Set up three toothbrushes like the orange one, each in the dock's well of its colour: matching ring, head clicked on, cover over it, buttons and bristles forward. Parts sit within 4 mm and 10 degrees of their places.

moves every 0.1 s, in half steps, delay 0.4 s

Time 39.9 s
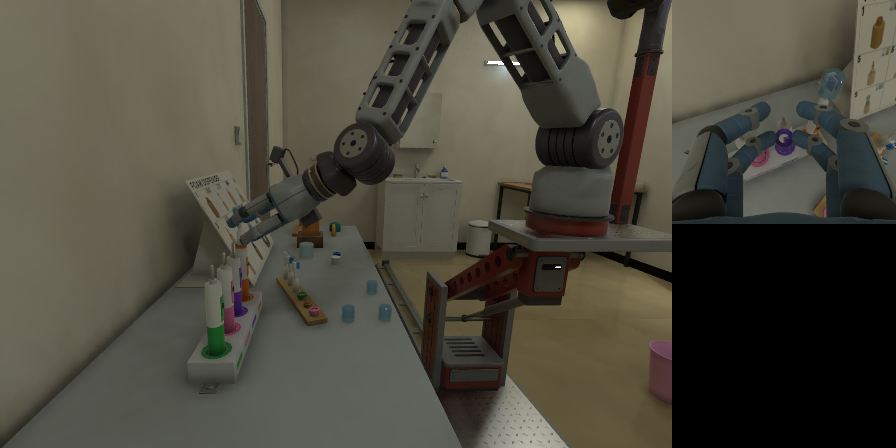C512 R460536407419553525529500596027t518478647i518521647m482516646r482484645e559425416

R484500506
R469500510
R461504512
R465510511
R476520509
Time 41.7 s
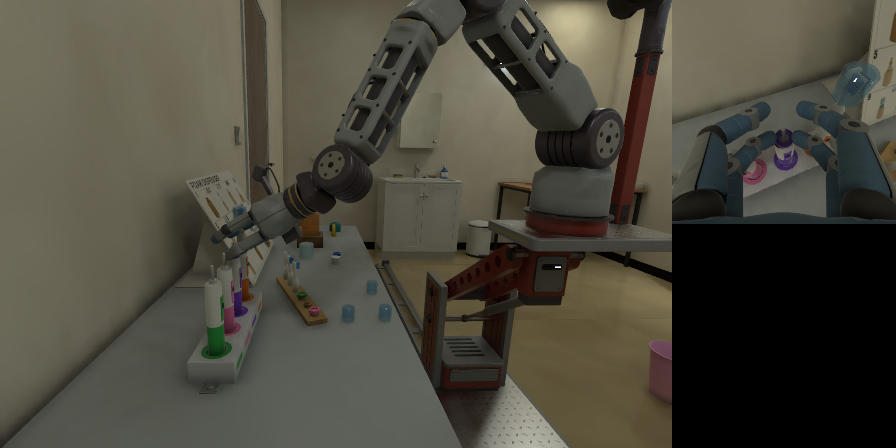C512 R452544410419553525529500596027t518478647i518521647m482516646r482484645e552433417

Rm500507500r500494500
Rm500502502r500498502
Rm500500502r500501502
Rm500498501
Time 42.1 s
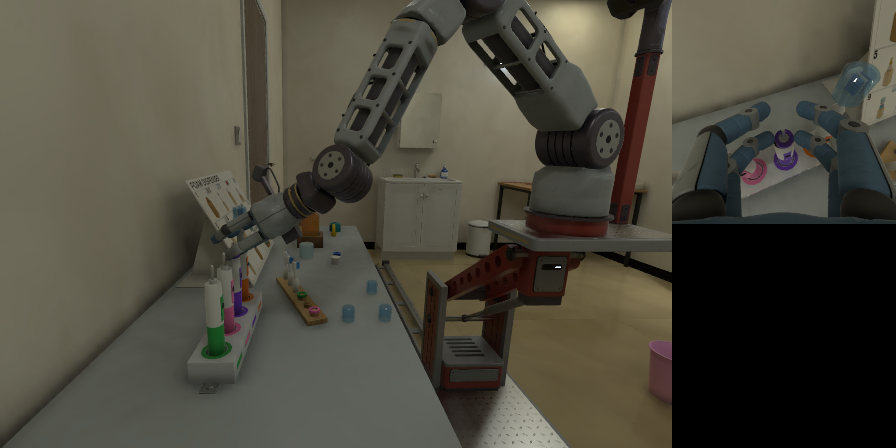C512 R452544410419553525529500596027t518478647i518521647m482523645r482477645e552433417

Rr500502501
hold
hold
R513490497
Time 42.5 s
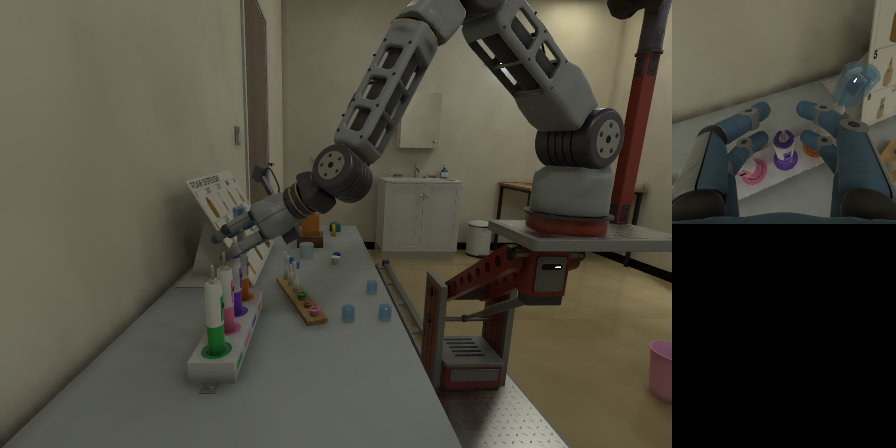C512 R452544410419553525529500596027t518478647i518521647m482526646r482474646e552433417

R529480497
R544476505501506502500
R554486520500512500500
R561506542500518500500
R566528560500522500500
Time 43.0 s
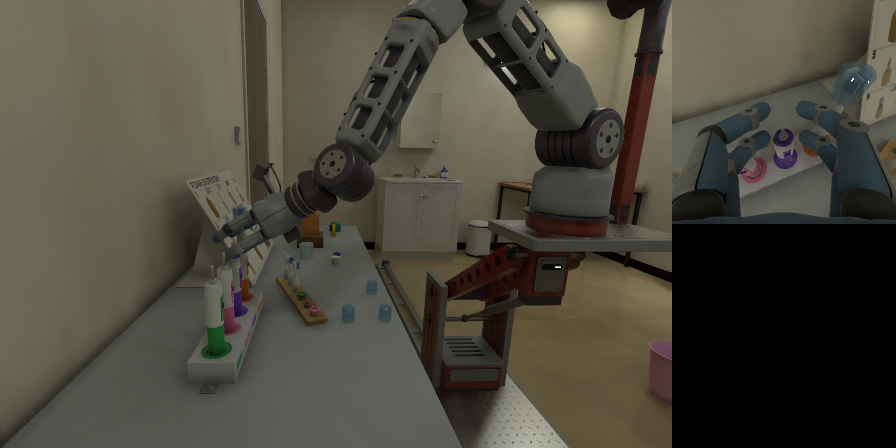C512 R455542409419553525529500596027t518478647i518521647m482525646r482475647e554431417

R562550568501524502500
R558562569501524502500
R552574569501524502500
R547578565500522500500
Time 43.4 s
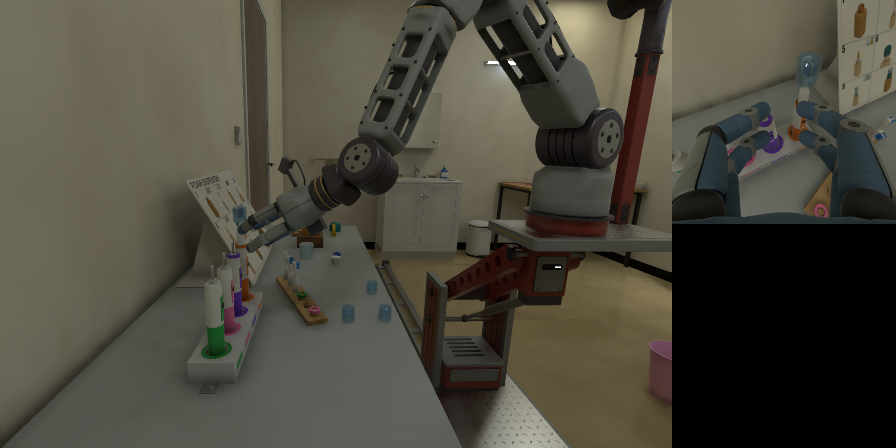C512 R467543417422553533539500592027t518478647i518521647m482525646r482476647e557427416

R537578557500518500500
R530572545500516500500
R520558530
R510542518500506500500
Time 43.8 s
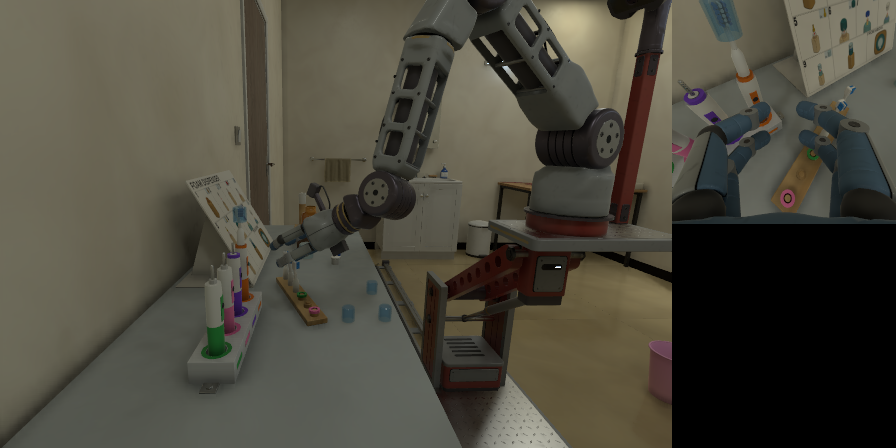C512 R478557431428552546553500585027t518478647i518521647m482525646r482476647e551435416

R504522507
hold
R500498500
hold
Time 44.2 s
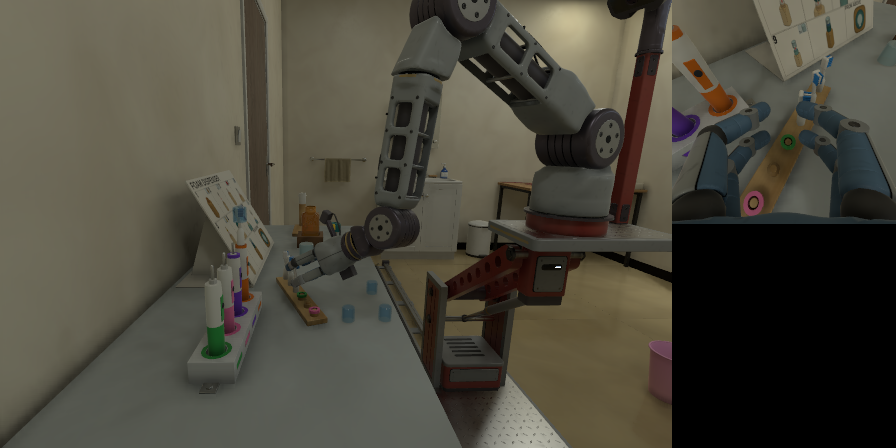C512 R483568438431552551560500580027t518478647i518521647m482525646r482476647e546444415

hold
R495514504
R492528506
R492534506
R495530504
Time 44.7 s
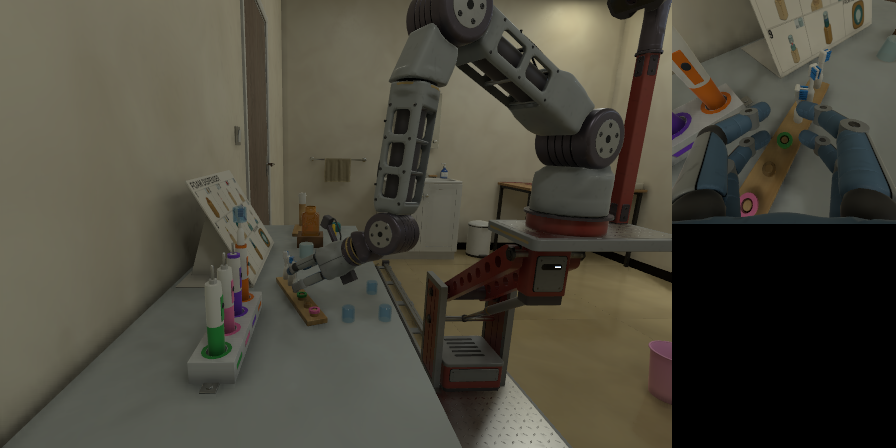C512 R483569438431552551560500580027t518478647i518521647m482525646r482476647e545445415

R498518501
hold
R499500498
hold
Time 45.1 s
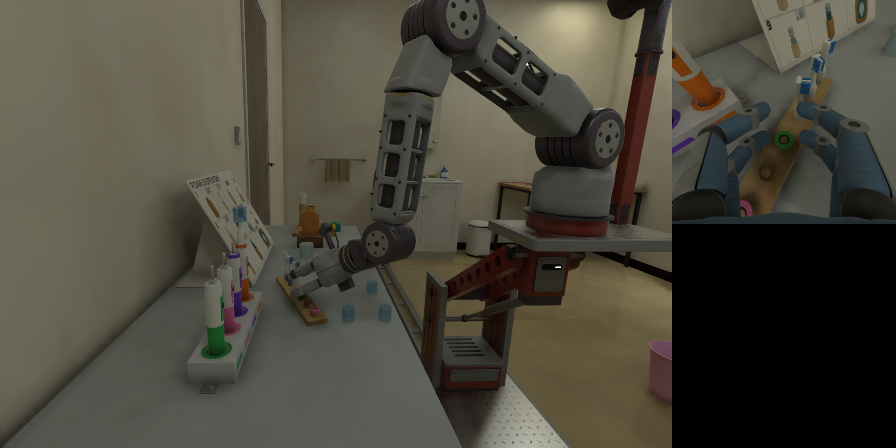C512 R482575439431552551560500580027t518478647i518521647m482525646r482476647e542450415

hold
Rm500490501r500510500
Rm500482494r500518494
Rm500482494r500518494
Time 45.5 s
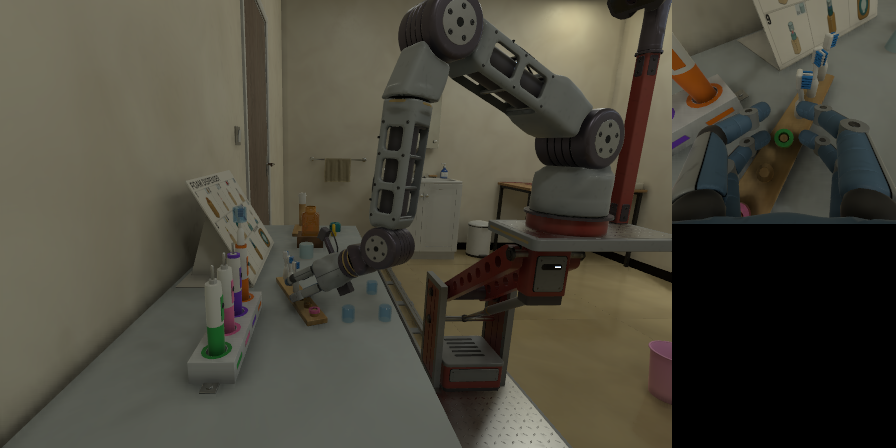C512 R481576439431552551560500580027t518478647i518521647m482525646r482476647e542451415

Rm500482493r500517493
Rm500483492r500517492
hold
hold
Rm500483493r500517493
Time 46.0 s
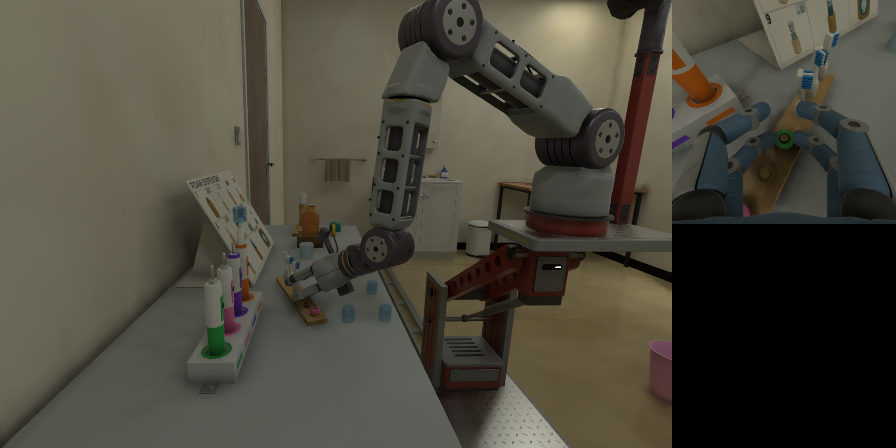C512 R481576439431552551560500580027t518478647i518521647m482517645r482484645e542451415

hold
hold
R499486498
R498472494
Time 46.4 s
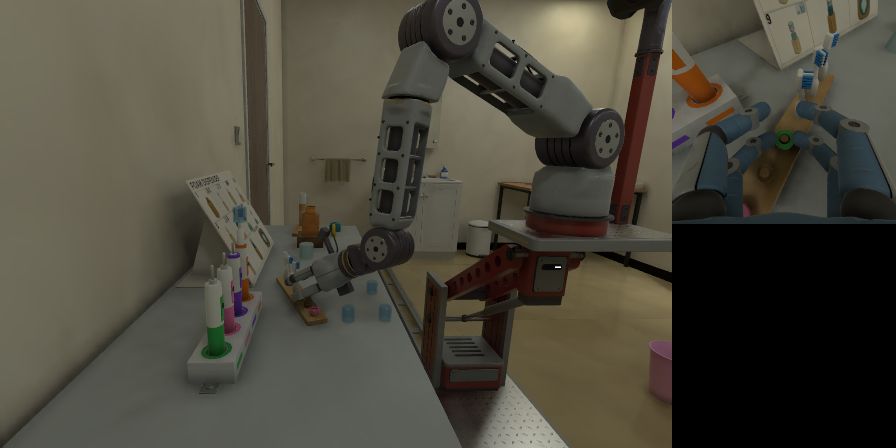C512 R481576439431552551560500580027t518478647i518521647m482516645r482485645e542451415

R495462478500494500500
R491462461500486500500
R484454438500478500500
R480448423500474500500
R477442413500472500500
